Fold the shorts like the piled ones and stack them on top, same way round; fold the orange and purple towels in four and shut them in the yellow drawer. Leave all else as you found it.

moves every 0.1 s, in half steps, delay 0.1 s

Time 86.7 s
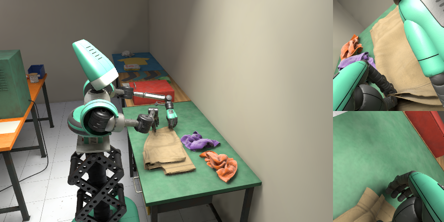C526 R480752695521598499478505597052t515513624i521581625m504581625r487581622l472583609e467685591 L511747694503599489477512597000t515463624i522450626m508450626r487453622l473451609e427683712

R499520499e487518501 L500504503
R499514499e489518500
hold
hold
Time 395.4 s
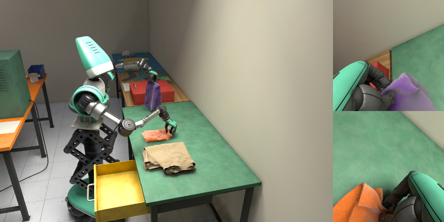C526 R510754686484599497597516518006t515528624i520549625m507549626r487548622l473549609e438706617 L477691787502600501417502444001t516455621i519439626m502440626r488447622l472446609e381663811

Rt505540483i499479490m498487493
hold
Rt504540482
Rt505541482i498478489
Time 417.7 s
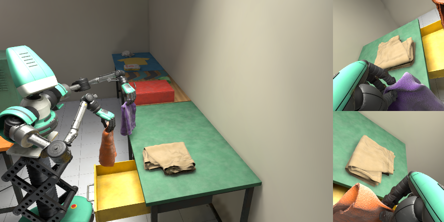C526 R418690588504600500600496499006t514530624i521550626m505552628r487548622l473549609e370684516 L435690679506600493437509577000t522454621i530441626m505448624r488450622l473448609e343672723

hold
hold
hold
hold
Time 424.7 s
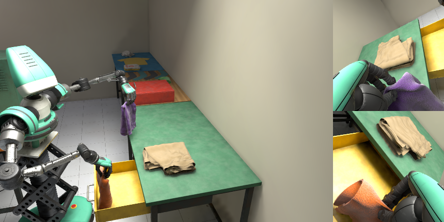C526 R415738541496600498582504556005t517531625i521551626m505551627r487548622l473549609e326691481 L435690679506600493437509577000t522454621i530441626m505448624r488450622l473448609e343672723

R496532498496506504500
R510532502497506506500
R521534505498506504500
R525536506497506503500
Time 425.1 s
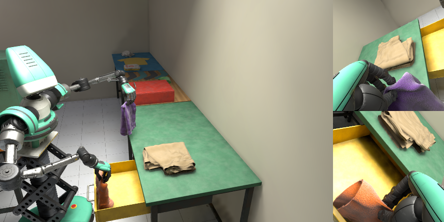C526 R415745541493600496585508553005t517530625i521551626m505551627r487548622l473549609e328695483 L435690679506600493437509577000t522454621i530441626m505448624r488450622l473448609e343672723

R525534506497506503500
R522532506497506503500
R522534506499508501500
R521534505500508500500e517514515
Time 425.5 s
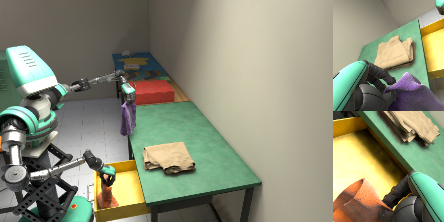C526 R421754542491599495587511548005t517530625i521551626m505551627r487548622l473549609e333700487 L435690679506600493437509577000t522454621i530441626m505448624r488450622l473448609e343672723

R521532505500508500500
R524532505500508500500
R524532505500508500500
R524532505499508499500
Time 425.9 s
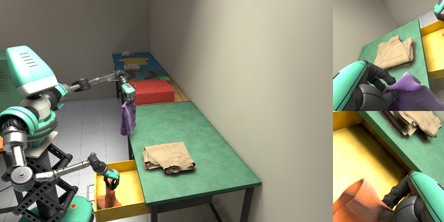C526 R425760543490599496590511543005t516530625i521551626m505551627r487548622l473549609e337704491 L435690679506600493437509577000t522454621i530441626m505448624r488450622l473448609e343672723

R524530505500508497500
R524528508502508496500
R524530505502508493500
R525530506502508493500
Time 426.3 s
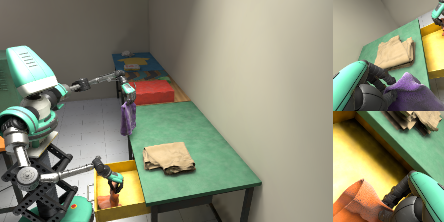C526 R431767545492600497592509538006t516530625i521551626m505551627r487548622l473549609e339708495 L435690679506600493437509577000t522454621i530441626m505448624r488450622l473448609e343672723

R525528506502506493500
R527526505502506493500
R527528505502508493500
R527526508502508493500
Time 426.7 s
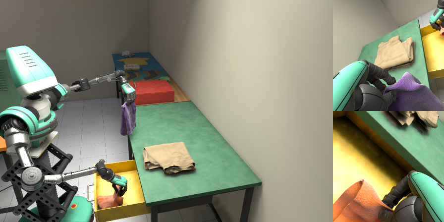C526 R437773546496600499594504533005t516531625i521551626m505551628r487548622l473549609e341711500 L435690679506600493437509577000t522454621i530441626m505448624r488450622l473448609e343672723

R521520505503506494500
R516514502502504496500
hold
hold
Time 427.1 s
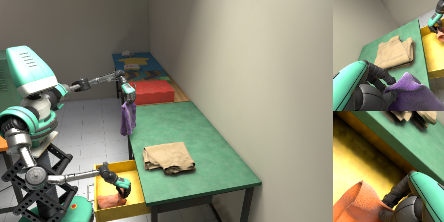C526 R441777547500600500596500530006t515531625i521551626m505551628r487548622l473549609e343713503 L435690679506600493437509577000t522454621i530441626m505448624r488450622l473448609e343672723

R500498500
hold
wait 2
R507496502503500494500
R514494503503502489500
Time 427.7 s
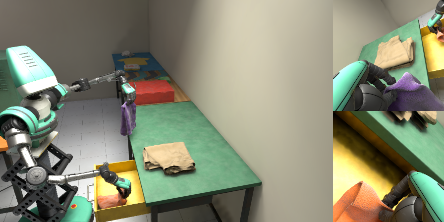C526 R441777547500600500596500530006t515531625i521551626m505551628r487548622l473549609e343713503 L435690679506600493437509577000t522454621i530441626m505448624r488450622l473448609e343672723

R520494503505504485500
R524494505505504482500
R525496506505504479500
R525500506505504479500
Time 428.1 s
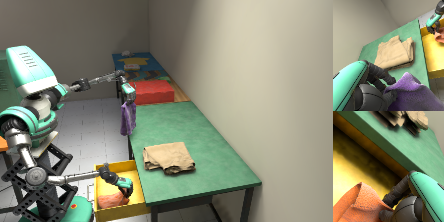C526 R446776548512599503595488527005t515531624i521551626m505552628r487548622l473549609e342715505 L435690679506600493437509577000t522454621i530441626m505448624r488450622l473448609e343672723

R525506506506504480500
R527508505506502480500
R524514505505502479500
R523520504505502479500
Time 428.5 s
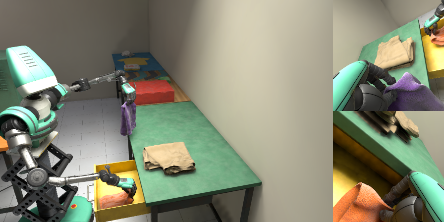C526 R453777549526596507593473525005t515532624i521552626m505553629r487548622l473549609e341718509 L435690679506600493437509577000t522454621i530441626m505448624r488450622l473448609e343672723

R520522506505502482500
R518520505503502483500m500483490
R514524503503500486500
R510526502503500486500
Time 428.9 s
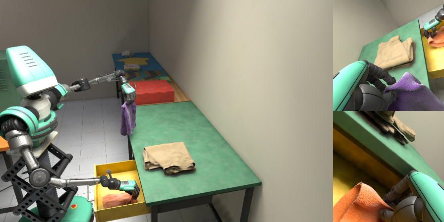C526 R457782551538592510589461523005t515533624i521553626m505553629r487548622l473549609e341722514 L435690679506600493437509577000t522454621i530441626m505448624r488450622l473448609e343672723

R507522502503500489500
R504516502502500493500
R504506499
hold
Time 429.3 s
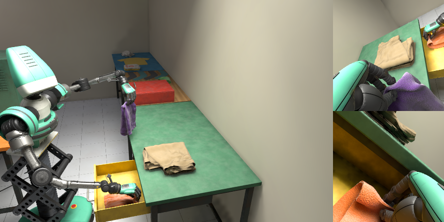C526 R459786551544589511586455522005t515533624i522553626m506553629r487548622l473549609e342723518 L435690679506600493437509577000t522454621i530441626m505448624r488450622l473448609e343672723

R500500500
hold
hold
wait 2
R500502500t504533486i497478490m499486492r500501500l499502500
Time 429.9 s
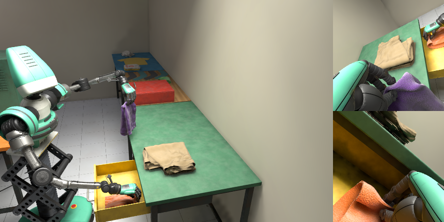C526 R459786551544589511586455522005t515533624i522553626m506553629r487548622l473549609e342724518 L435690679506600493437509577000t522454621i530441626m505448624r488450622l473448609e343672723

R500504500t502515494i499497498m498500495r500508500l498511501
R500504500t500494500i499514499m499514497r499520501l499523501
R500502500t500486501i499518499m501519498r500527501l500524500
Rt500482501i499518499m502517498r501519500
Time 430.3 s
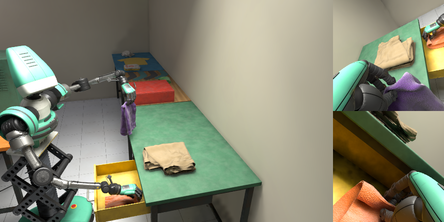C526 R459787551544589511586455522020t515530624i521564626m503565626r486566623l471569610e342724518 L435690679506600493437509577000t522454621i530441626m505448624r488450622l473448609e343672723

R500498500i500513499r501508498l501508499
R500494500t500492500i500504499m501504499r501501498
R499494499
R499494499
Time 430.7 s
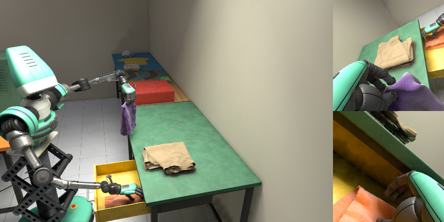C526 R459786551544589511586455522043t515517624i521575625m504575625r488574621l472577609e342724518 L435690679506600493437509577000t522454621i530441626m505448624r488450622l473448609e343672723

R500494500
R500492500t500499500
R500492500t500501500
R499492499t500502500
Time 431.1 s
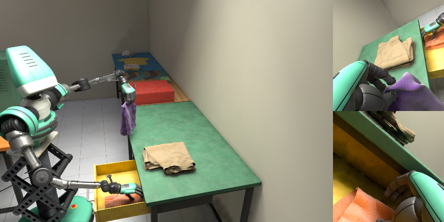C526 R459785551544589511586455522044t515517624i521575625m504575625r488574621l472577609e341723517 L435690679506600493437509577000t522454621i530441626m505448624r488450622l473448609e343672723

R500492500t500503500
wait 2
Rm500499500
Rm500499501
R497498500
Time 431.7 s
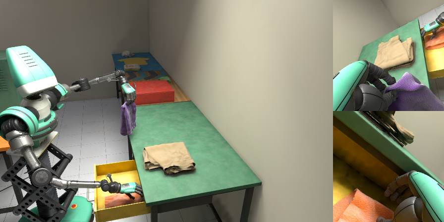C526 R459784551544589511586454522041t515519624i521575625m504574625r488574621l472577609e341723517 L435690679506600493437509577000t522454621i530441626m505448624r488450622l473448609e343672723

R494490500
R492482497
R489476497
R486468497
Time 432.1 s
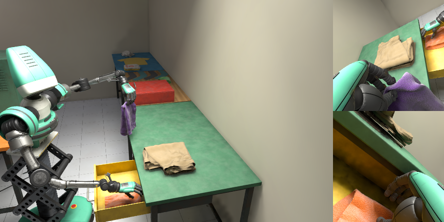C526 R457782551544589511586455522039t515519624i521575625m504572625r488574621l472577609e339724515 L435690679506600493437509577000t522454621i530441626m505448624r488450622l473448609e343672723

R483462497500500500500m500503499
R484460498499500501500m499505499
R483464499498500504500m499506500
R480470497498500507500m500502500
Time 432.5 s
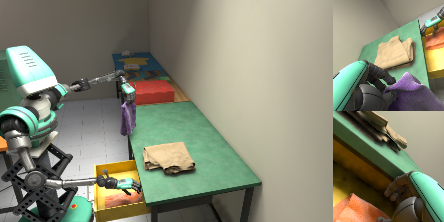C526 R453774550542590511587456522041t515519624i521575625m504575625r488574621l472577609e335723510 L434689679506600493437509577000t522454621i530441626m505448624r488450622l473448609e343672723

R480470494498500507500m500499500
R480472494498500507500m500499500
R479472495498500507500
R480470497498498507500
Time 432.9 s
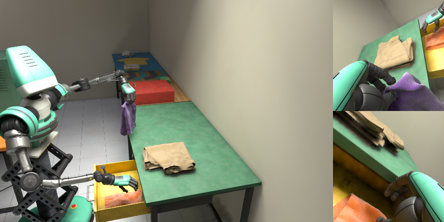C526 R449768549538592509589461522041t515519624i521575625m504575625r488574621l472577609e332721505 L435690679506600493437509577000t522454621i530441626m505448624r488450622l473448609e343672723

R480470497500498506500e494480473
R479472495500500506500e492482474
R482478495500500506500
R487486498498500504500
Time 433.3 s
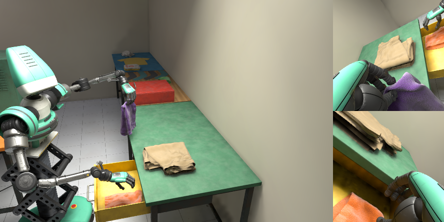C526 R444763548534594509591465523041t515519624i521575625m504575625r488574621l472577609e330718500 L435690679506600493437509577000t522454621i530441626m505448624r488450622l473448609e343672723

R494492500
hold
hold
hold
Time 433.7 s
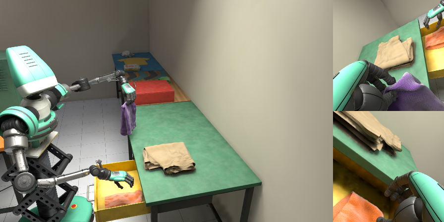C526 R444762548533594508591466523041t515519624i521575625m504575625r488574621l472577609e330717500 L435690679506600493437509577000t522454621i530441626m505448624r488450622l473448609e343672723

hold
hold
hold
hold
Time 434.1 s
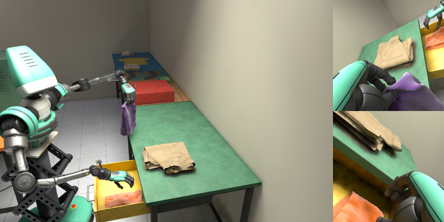C526 R444762548533594508591466523041t515519624i521575625m504575625r488574621l472577609e330717500 L435690679506600493437509577000t522454621i530441626m505448624r488450622l473448609e343672723

hold
hold
hold
hold
